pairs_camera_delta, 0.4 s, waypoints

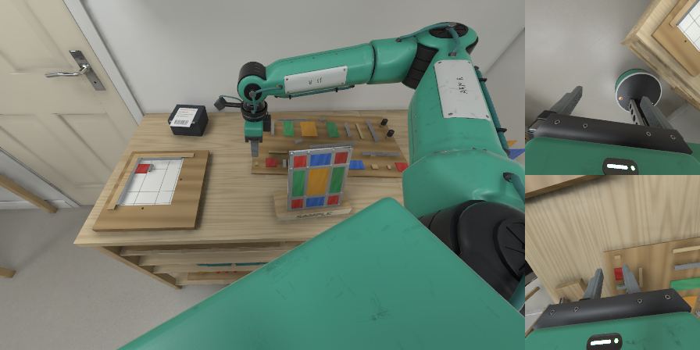R -23 -85 629, -1 61 79, 1 -79 61, 36. L -509 147 232, 0 62 79, 88 -37 29, 110. Base. Head -28 52. Camera 548, 0 -62 -79

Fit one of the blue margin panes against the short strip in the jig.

R: position x=+163 y=+13 z=+29 rotation rx=+0.0 ry=+1.1 rz=+1.0 | L: position x=+1 y=+0 z=+0 rotation rx=+0.0 ry=-0.1 rz=+0.1
